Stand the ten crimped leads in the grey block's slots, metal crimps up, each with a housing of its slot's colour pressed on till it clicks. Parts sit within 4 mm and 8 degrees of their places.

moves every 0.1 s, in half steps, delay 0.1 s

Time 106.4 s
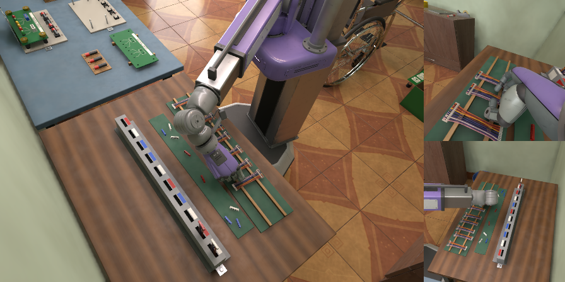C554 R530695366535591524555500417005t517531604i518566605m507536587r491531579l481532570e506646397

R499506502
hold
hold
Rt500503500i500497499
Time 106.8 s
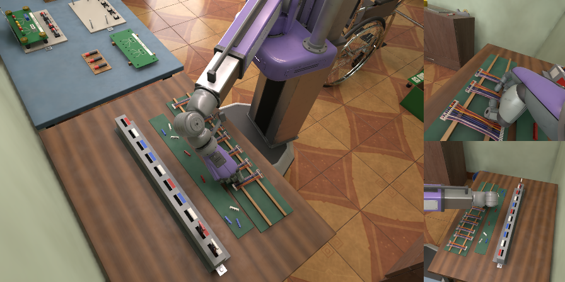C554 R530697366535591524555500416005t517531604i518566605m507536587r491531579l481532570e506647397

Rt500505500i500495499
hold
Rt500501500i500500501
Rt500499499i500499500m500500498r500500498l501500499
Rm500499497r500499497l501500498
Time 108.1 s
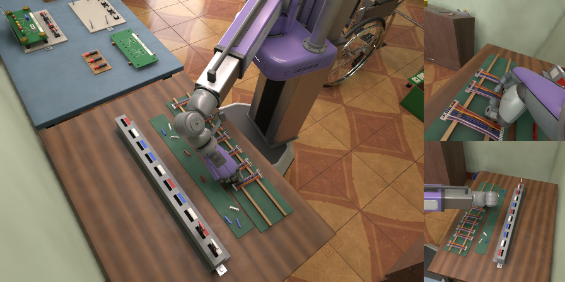C554 R530696366535591523555500417000t518534604i518562604m507534581r491530574l482532566e506647397

R499458497492500510500
R497446497487498521500
R495438490480496529500
R492438485478496533500
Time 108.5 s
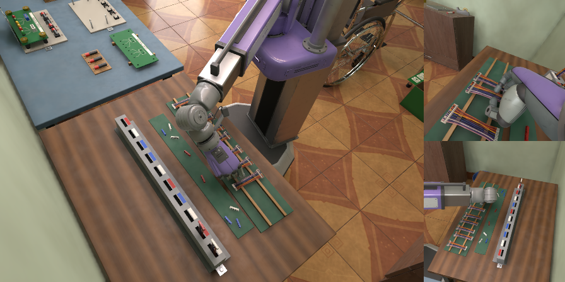C554 R529690365529594520555500417000t518534604i518562604m507534581r491530574l482532566e508640399

R488442479478498535500
R485446476476498534500
R480452470476496534500
R479456468476496534500
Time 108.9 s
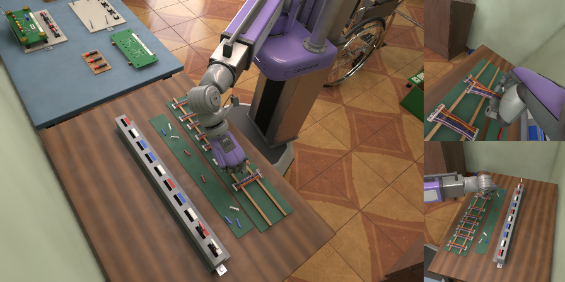C554 R526679360507600506557501418000t518534604i518562604m507534581r491530574l482532566e515628401

R476462465476496534500
R473464461476496534500
R472470459476496534500
R470474456474498533500
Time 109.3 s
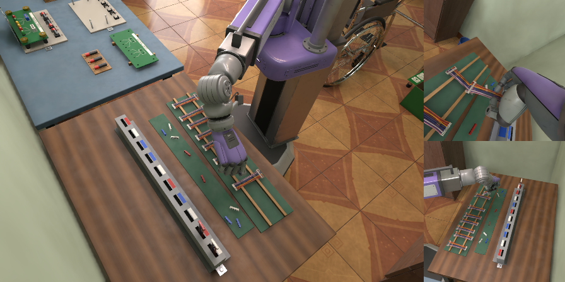C554 R521672353484598490559501419000t518534604i518562604m507534581r491530574l482532566e519621401

R466478457474498533500
R466482457474498533500
R464486456474496533500
R464490456474496533500
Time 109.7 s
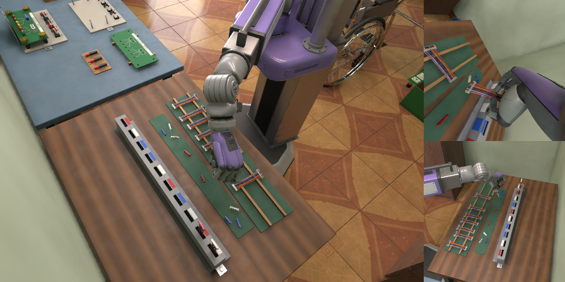C554 R514667343464590474560501420000t518534604i518562604m507534581r491530574l482532566e522620400

R463494458474496533500
R463500458474498533500
R463504460475498532500
R462508462473498531500
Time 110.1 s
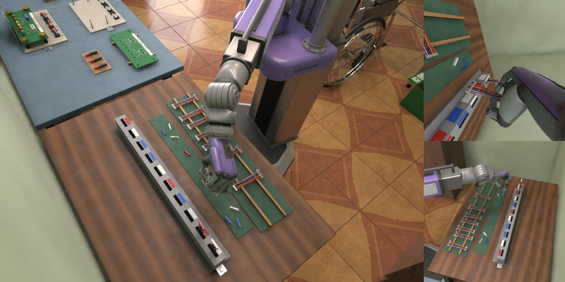C554 R506665334446574460562502421000t518534604i518562604m507534581r491530574l482532566e523625398

R463512466473496531500
R463514471475498532500
R470514477478498527500
R478512484483498520500
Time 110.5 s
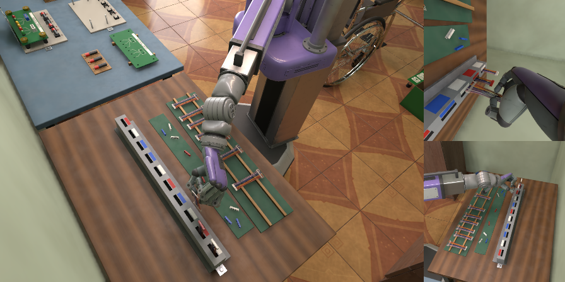C554 R499667326434554447563501422000t518534604i518562604m507534581r491530574l482532566e522634397

R487506494
R496502499496500505500
hold
hold
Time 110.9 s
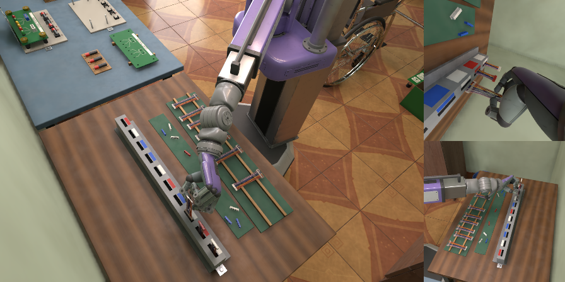C554 R495668324430544443563501423000t518534604i518562604m507534581r491530574l482532566e521639396

hold
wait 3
R499502504501506496500
R499506504502512494500
R499510502500510494500
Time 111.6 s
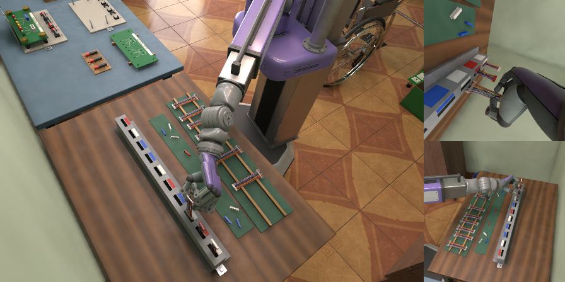C554 R496668324430544444563501422000t518534604i518562604m507534581r491530574l482532566e521639396

R499512502
R499510502
R499508504
R499504502
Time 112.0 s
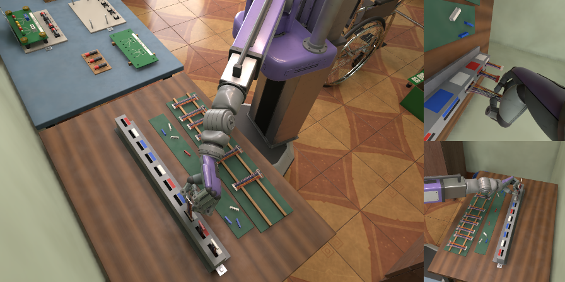C554 R496671324428546447559499419000t518534604i518562604m507534581r491530574l482532566e522641395

hold
hold
hold
R499508502
R499520502
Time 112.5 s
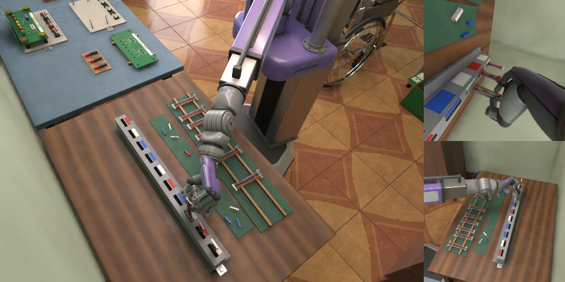C554 R495672324428546447559500419000t518534604i518562604m507534581r491530574l482532566e522641395

R499532504
R501534504499500502500
R501534504
R501528503499500504500
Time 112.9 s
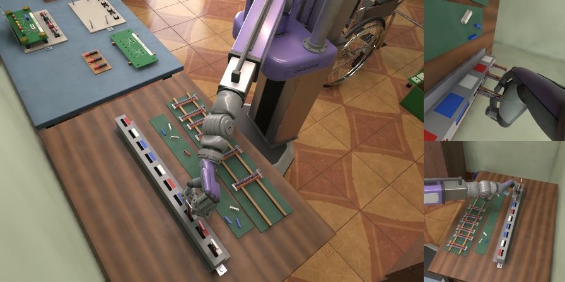C554 R495677324428545447559500419000t518534604i518562604m507534581r491530574l482532566e522646395

R501518503
R501510503i500499500
R501504503r500500499
R499500502498500499500t500499500i500501500r500500501
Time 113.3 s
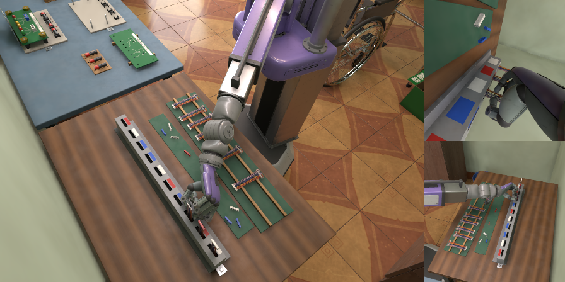C554 R496681324427544447559500419000t518534604i518562604m507534581r491530574l482532566e523650396

Rr499500500
Rt500498500i500501500r500500499
Rt500496501i499504501m500501502r500500501l500500502
Rt500494501i499505501m500501503r500501502
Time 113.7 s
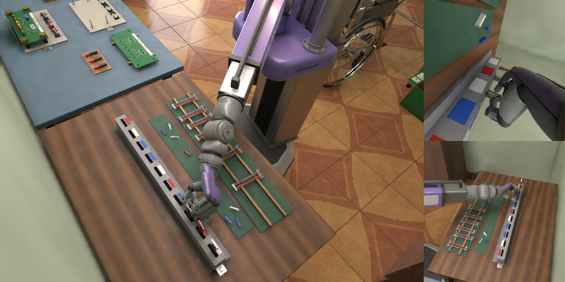C554 R496682324428544447559500419001t518533604i518563605m507534581r491530574l482532566e523650396

Rr500501503l500501502
Rt500498500m500501503l500501502
Ri500501500l500501502
Rm499501502r500500501
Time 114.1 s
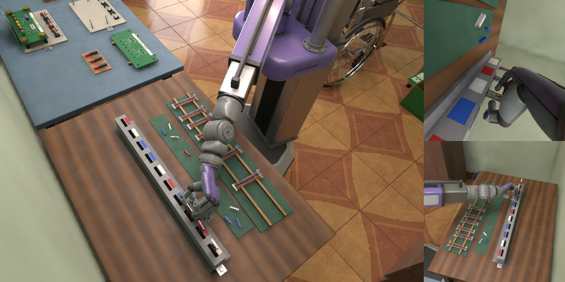C554 R496682324428544447559500419009t518527604i517568605m507535585r491531577l482532568e523650396

hold
Rl500500501
hold
hold
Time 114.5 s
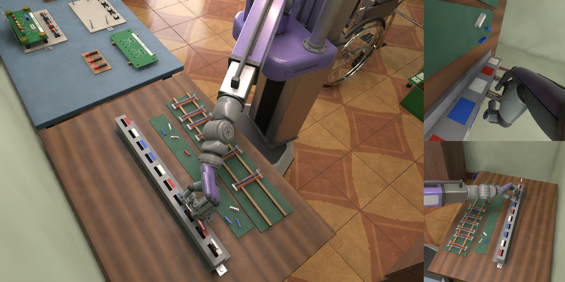C554 R496682324428544447559500419010t518527604i518568605m506536586r491531578l482533569e523650396

R509496509l500500501
R520492515t500499500i500501500
R528488522504496495500
R530488523511492487500
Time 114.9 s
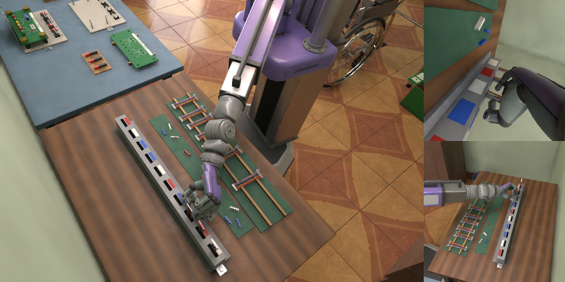C554 R497681326428544447559500419010t518527604i518568605m506536586r491531578l482532570e524650397

R531490521515486480500
R534492520519482475500
R536494518522480473500
R537496516524480472500
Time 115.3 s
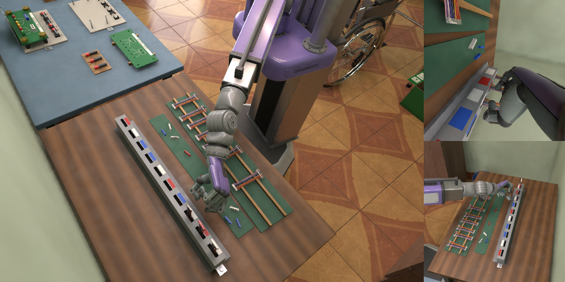C554 R504680329437556446565500424011t518526604i518569606m506536586r491531578l481532570e524644400

R537500515523480474500
R538502513525478475500
R538506513525478475500
R537508510527480475500
